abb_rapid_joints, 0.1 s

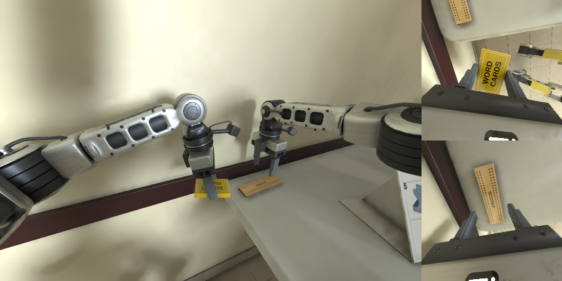R joints 105 20 -115 50 -66 84 -90, 596 -197 91, 0 0 -100, -90 -44 0, 68. L joints 88 18 -73 89 93 -94 -18, 448 -7 136, 0 -24 -97, -100 0 0, 58. Torso joints 245. Base. Camera 132 -1 412, 91 -1 -42, -1 -100 0
T_ROB_R: MoveAbsJ [104.6,19.7,-115.4,49.8,-66.2,84.0,-90.1], vmax, fine, tool0;
T_ROB_R: g_MoveTo 68.2;
T_ROB_L: MoveAbsJ [88.3,18.1,-72.7,89.4,92.6,-93.8,-18.4], vmax, fine, tool0;
T_ROB_L: g_MoveTo 57.6;
Set_torso [245.1];
Set_base [0.0,0.0,0.0];

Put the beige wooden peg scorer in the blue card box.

T_ROB_R: MoveAbsJ [103.5,19.8,-115.6,50.2,-66.7,82.8,-89.8], vmax, fine, tool0;
T_ROB_L: MoveAbsJ [88.3,18.0,-72.7,89.3,92.7,-93.8,-18.5], vmax, fine, tool0;
T_ROB_L: g_MoveTo 55.7;
